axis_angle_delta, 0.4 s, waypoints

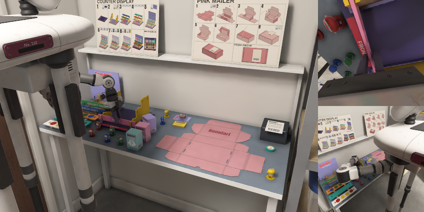R 636 65 49, 0 -17 -98, 100 0 0, 18. Base. Camera -439 -775 737, 80 43 -41, 46 -89 -4

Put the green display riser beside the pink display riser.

position: 0.1 1.1 2.9
base: 0.0 0.0 0.0
